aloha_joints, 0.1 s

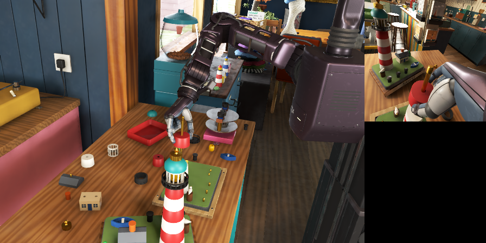R joints 108 40 -120 121 69 -26 73, 436 12 201, -24 40 -89, 86 51 0, 26, tips 13 13 104, 12 65 105, 6 37 53, -8 35 47, -18 35 43. Torso joints 739. Base. Camera 440 832 652, 0 -90 -44, -100 -2 5
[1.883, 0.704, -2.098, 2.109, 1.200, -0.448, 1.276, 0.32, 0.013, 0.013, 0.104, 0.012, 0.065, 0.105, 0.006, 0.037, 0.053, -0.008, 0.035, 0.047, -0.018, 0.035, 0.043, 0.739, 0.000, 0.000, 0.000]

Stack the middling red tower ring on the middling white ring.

[1.752, 0.704, -2.081, 2.084, 1.027, -0.446, 1.346, 0.13, 0.014, 0.028, 0.101, 0.014, 0.050, 0.102, 0.006, 0.037, 0.053, -0.008, 0.035, 0.047, -0.018, 0.034, 0.044, 0.737, 0.000, 0.000, 0.000]
